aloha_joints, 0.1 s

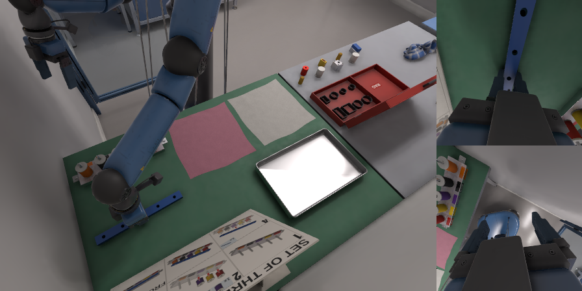R joints 3 -21 135 1 -100 -3, 344 -228 1022, 25 0 -97, 0 -100 0, 94. L joints -5 28 49 0 -76 -30, 579 174 855, 0 0 -100, -57 -82 0, 24. Torso joints 831. Base. Camera 661 440 1530, -49 -19 -85, -40 92 2
[-0.082, 0.481, 0.848, 0.003, -1.325, -0.522, 0.25, 0.058, -0.367, 2.358, 0.012, -1.743, -0.054, 1.00, 0.831, 0.000, 0.000, 0.000]

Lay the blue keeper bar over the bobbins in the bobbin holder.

[-0.082, 0.485, 0.837, 0.004, -1.317, -0.522, 0.15, 0.058, -0.365, 2.356, 0.012, -1.744, -0.054, 1.00, 0.831, 0.000, 0.000, 0.000]
